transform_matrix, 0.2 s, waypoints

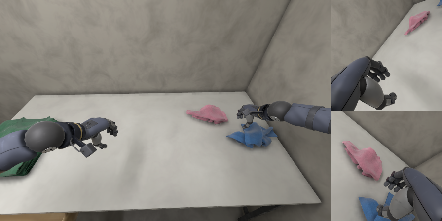R 597 -382 952, 5 0 -100, 100 2 5, 46, tips 15 17 124, 21 77 125, 4 77 125, -13 78 122, -28 81 109. L 439 215 1033, 12 -6 -99, -90 42 -13, 39, tips 15 -20 124, 21 -74 125, 4 -74 125, -13 -75 122, -28 -78 109. Base. Head 0 45. Camera 131 0 1495, 71 0 -71, 0 -100 0
right matrix: -0.019 0.998 0.053 0.597 1.000 0.019 0.002 -0.382 0.001 0.053 -0.999 0.952; gripper: 0.046; thumb: 0.015 0.017 0.124; index: 0.021 0.077 0.125; middle: 0.004 0.077 0.125; ring: -0.013 0.078 0.122; little: -0.028 0.081 0.109
left matrix: -0.422 -0.898 0.122 0.439 -0.907 0.418 -0.056 0.215 -0.001 -0.134 -0.991 1.033; gripper: 0.039; thumb: 0.015 -0.020 0.124; index: 0.021 -0.074 0.125; middle: 0.004 -0.074 0.125; ring: -0.013 -0.075 0.122; little: -0.028 -0.078 0.109
base: 0.000 0.000 0.000
head: -0.001 0.785

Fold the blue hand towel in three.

right matrix: -0.026 0.998 0.054 0.613 1.000 0.026 0.001 -0.401 0.000 0.054 -0.999 0.942; thumb: 0.015 0.016 0.124; index: 0.021 0.078 0.126; ring: -0.013 0.077 0.122; little: -0.028 0.080 0.109
left gripper: 0.040; index: 0.021 -0.075 0.125; ring: -0.013 -0.076 0.122; little: -0.028 -0.077 0.109
